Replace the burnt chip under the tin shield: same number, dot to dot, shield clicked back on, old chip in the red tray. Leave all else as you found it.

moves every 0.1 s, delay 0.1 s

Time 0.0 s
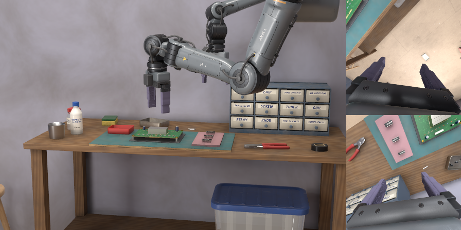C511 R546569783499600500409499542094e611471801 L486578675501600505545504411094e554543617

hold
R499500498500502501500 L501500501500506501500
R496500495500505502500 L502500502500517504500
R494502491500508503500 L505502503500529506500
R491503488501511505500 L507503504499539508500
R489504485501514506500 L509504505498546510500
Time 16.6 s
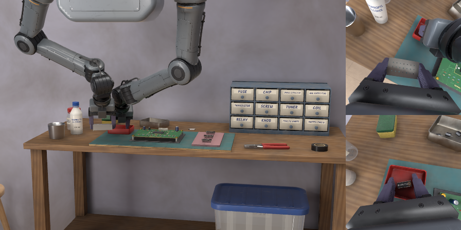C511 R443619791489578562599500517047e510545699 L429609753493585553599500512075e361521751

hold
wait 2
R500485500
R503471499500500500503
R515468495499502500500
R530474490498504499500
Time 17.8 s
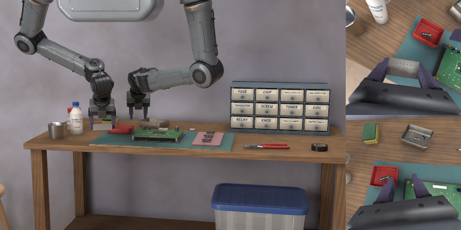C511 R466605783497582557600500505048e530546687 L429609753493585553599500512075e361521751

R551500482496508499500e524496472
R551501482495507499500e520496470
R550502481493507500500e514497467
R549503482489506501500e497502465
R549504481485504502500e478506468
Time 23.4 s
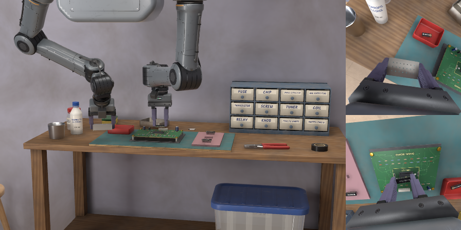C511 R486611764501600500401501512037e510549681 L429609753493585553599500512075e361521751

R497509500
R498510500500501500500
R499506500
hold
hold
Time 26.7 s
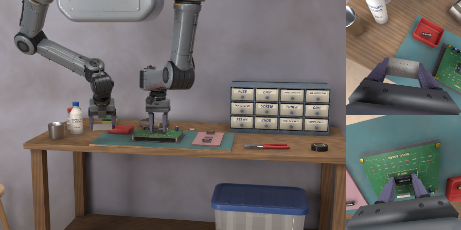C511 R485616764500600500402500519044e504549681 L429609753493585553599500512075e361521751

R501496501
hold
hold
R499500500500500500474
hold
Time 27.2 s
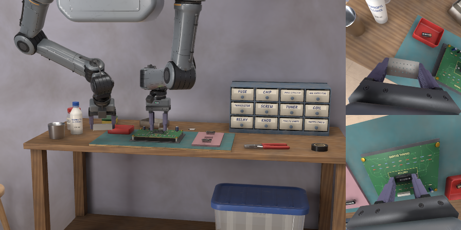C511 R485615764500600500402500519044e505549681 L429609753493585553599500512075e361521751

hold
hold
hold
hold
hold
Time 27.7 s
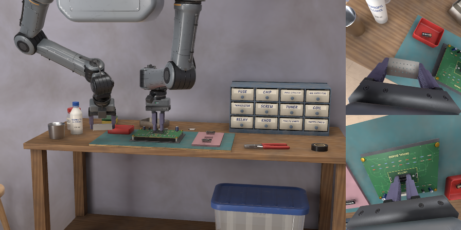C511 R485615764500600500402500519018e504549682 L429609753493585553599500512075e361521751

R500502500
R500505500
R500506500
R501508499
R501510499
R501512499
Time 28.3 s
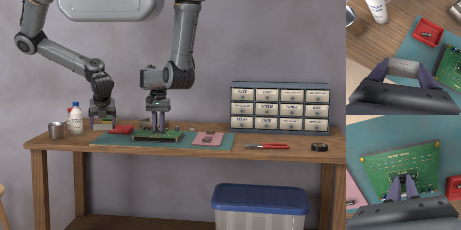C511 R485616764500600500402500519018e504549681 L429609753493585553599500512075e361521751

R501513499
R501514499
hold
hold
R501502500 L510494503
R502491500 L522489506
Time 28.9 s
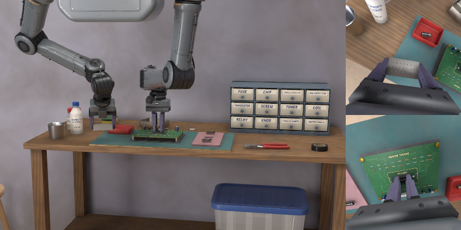C511 R485616764500600500402500519018e503549682 L429609754493585553599500512075e361521751

R509478499503500500500 L533490507501502500500
R516472497504500500500 L536492508502505499500
R512482497503500499500 L525495506
R503494499e508500491 L508498503
Re502501489
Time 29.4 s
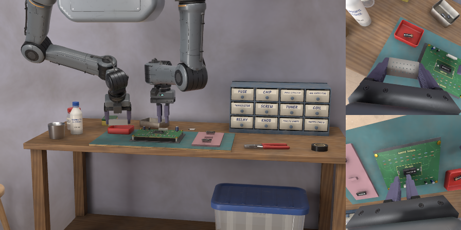C511 R490606763501600504402501519018e513550680 L444605757496584554600499508075e368529746

hold
Re500501493
hold
hold
R500500500500500501540e498501493
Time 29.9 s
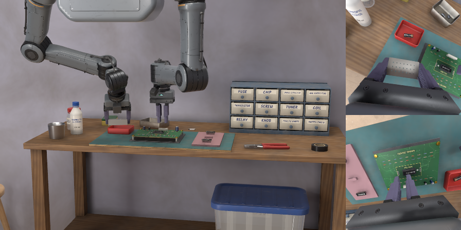C511 R489607763501600504402501519018e514550676 L444605757496584554600499508075e368529746

R513498498504500500540 L516500504501503500500
R532495493509500499540 L538500509503507500500
R544492490511500498540 L551500511504509500500
R544492490512500497540 L552500512504510500500
R540492491512500498540 L549500512503510500500
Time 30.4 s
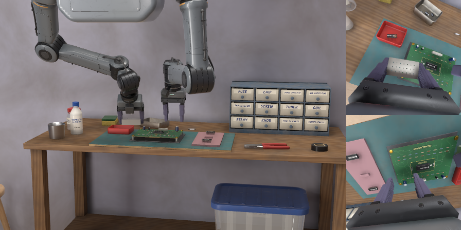C511 R504604760504598517402500520058e519550664 L461605760502581558600500497075e380529750

R540492491512500498500 L549500512503510500500
R541492491512500498500e489492463 L544502510503509500500
R543492491512500498500e479491467 L535504508503507500500
R541492491512500497500e470492474 L521509505502505500500
R537492491511500497500e470493482 L509513502
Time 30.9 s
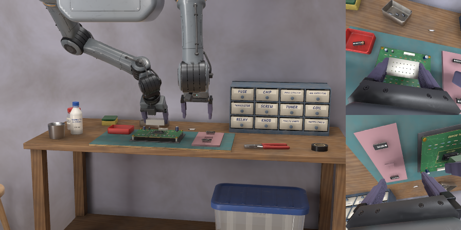C511 R527599754507592540402500519093e514546644 L484606766511578562598501481075e404522756

R530494492509500498500e479495490 L502514500
R522496494506500499500e489497495 L501514500
R512497498503500499500 L501510500
R504499500 L500504500
hold
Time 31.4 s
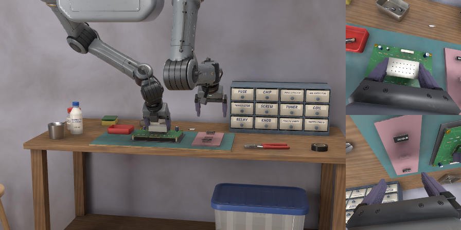C511 R539596751510586550402501519093e504543638 L486613766512578562598501480075e411521756

hold
hold
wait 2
L499502500
L499503500
L500503500
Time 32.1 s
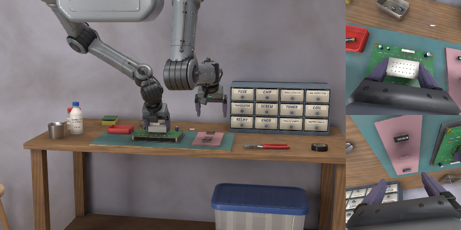C511 R539597751510586550402501519093e504543638 L485614766512578562598501480075e411521756

L501502500
L500502500
L500503500
L500503500
L500502500
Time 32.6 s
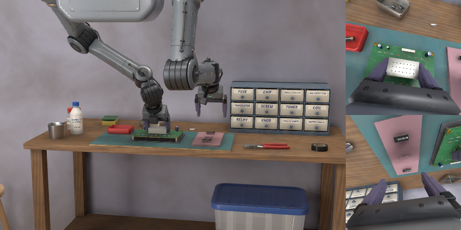C511 R539597751510586550402501519093e504543638 L485615766512578562598501480075e411521756

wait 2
L500504500
L500507500
L500509500
L500511500
L500512500499500500500
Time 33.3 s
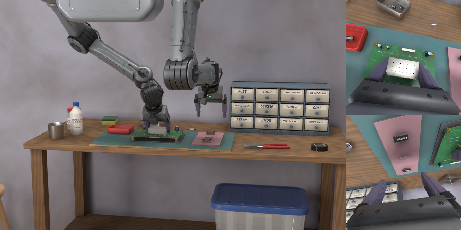C511 R539597751510586550402501519093e504543638 L485615766512577562598501481075e412521755

L500512500
hold
hold
L500508500
L500504500
L500501500
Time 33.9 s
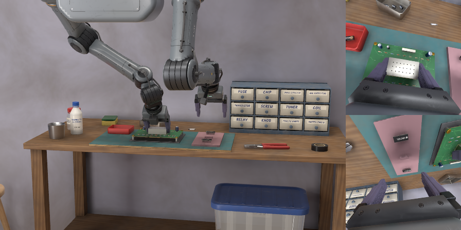C511 R539597751510586550402501519093e504543638 L485616766512577562598501481075e412521756

L501499500
hold
hold
hold
L501499500499500500513
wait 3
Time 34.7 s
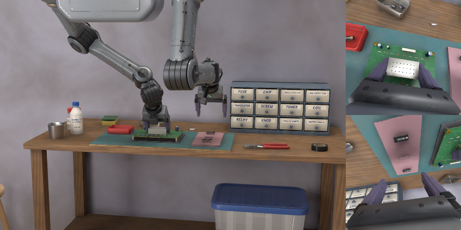C511 R539597751510586550402501519093e504543638 L485616766512578562598501481075e412521756

hold
hold
L498493499500500500506
L498479499
L490469498499499500500
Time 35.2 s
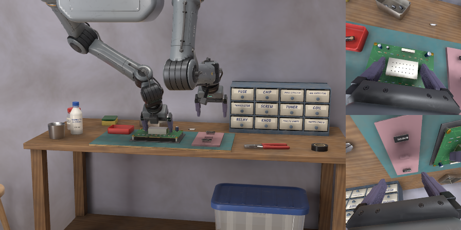C511 R539597751510586550402501519093e504543638 L485614766512578562598500481094e411521756

L474467495497497501500
L460471493496495501500
L454477492496494501500
L457482493497494501500
L465486494497496500500
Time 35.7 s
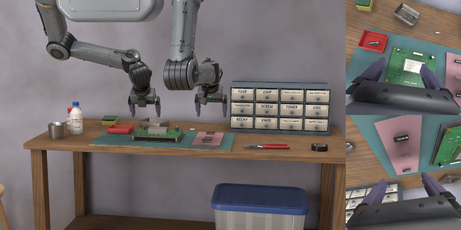C511 R539597751510586550402500519093e504543638 L470598763508581558599500487094e388528751

L478491496498497500500
L490497499
hold
hold
L500500500
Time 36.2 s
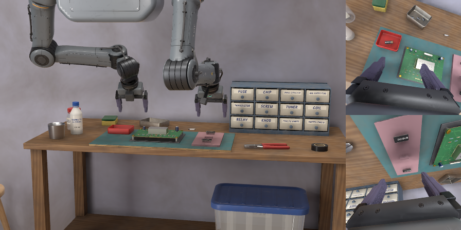C511 R539597751510586550402501519093e504543638 L460593762505583555600500492094e376533743

hold
hold
hold
hold
hold
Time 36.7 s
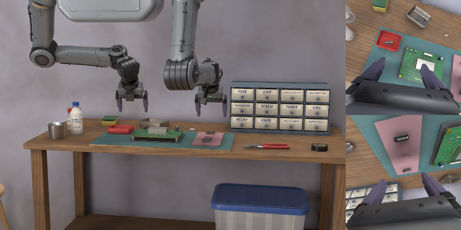C511 R539597751510586550402501519093e504543638 L460593762505583555600500492094e376533743

hold
hold
hold
hold
hold
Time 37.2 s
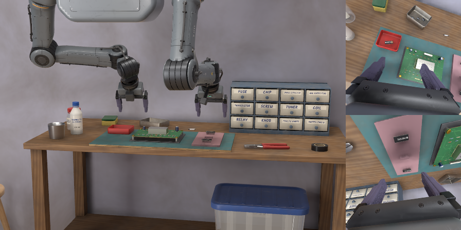C511 R539597751510586550402501519093e504543638 L460593762505583555600500492094e376533743

done
